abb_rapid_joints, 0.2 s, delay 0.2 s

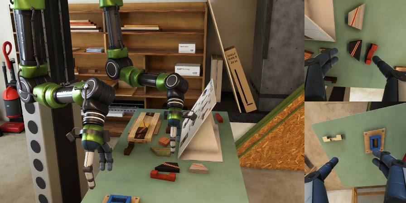R joints 10 -12 115 -36 -80 -114, 418 -345 182, 10 -1 -100, -26 96 -4, 83, tips 0 -50 145, 12 49 146, -12 49 147. L joints -14 -1 94 34 -72 119, 470 59 117, 0 0 -100, 33 -94 0, 83, tips 0 51 145, 12 -49 147, -12 -49 147. Torso joints 845. Base. Camera 929 -946 650, -46 83 -31, 88 48 -1
T_ROB_R: MoveAbsJ [10.0,-12.1,115.1,-36.0,-79.9,-114.3], vmax, fine, tool0;
T_ROB_R: g_MoveTo 82.7;
T_ROB_R: Set_thumb [0.0,-50.5,145.5];
T_ROB_R: Set_index [11.5,49.1,146.5];
T_ROB_R: Set_middle [-11.5,49.5,146.6];
T_ROB_L: MoveAbsJ [-14.4,-0.6,93.6,34.4,-71.7,118.8], vmax, fine, tool0;
T_ROB_L: g_MoveTo 83.2;
T_ROB_L: Set_thumb [0.0,50.9,145.2];
T_ROB_L: Set_index [11.5,-49.4,147.0];
T_ROB_L: Set_middle [-11.5,-49.4,147.0];
Set_torso [844.5];
Set_base [0.0,0.0,0.0];

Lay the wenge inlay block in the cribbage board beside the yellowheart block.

T_ROB_R: Set_thumb [0.0,-50.1,145.6];
T_ROB_R: Set_index [11.5,49.6,146.2];
T_ROB_R: Set_middle [-11.5,50.1,146.5];
T_ROB_L: MoveAbsJ [-15.0,0.0,88.0,35.2,-67.3,116.4], vmax, fine, tool0;
T_ROB_L: Set_index [11.5,-49.7,147.0];
T_ROB_L: Set_middle [-11.5,-49.7,147.0];
Set_base [0.2,-0.1,0.0];
